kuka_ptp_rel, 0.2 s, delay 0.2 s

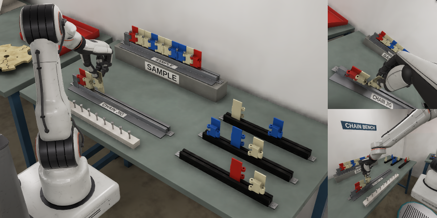R joints -47 10 115 -65 44 76, 525 355 133, 7 0 -100, 100 -3 7, 0, tips 21 55 177, 34 75 178, 9 76 178, -14 60 80, -31 59 72. Torso joints 516. Base. Camera -471 -874 1097, 60 53 -60, 65 -76 -2

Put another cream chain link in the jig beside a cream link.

PTP_REL {A1 -0.16, A2 0.70, A3 -0.69, A4 0.09, A5 0.59, A6 -0.57}
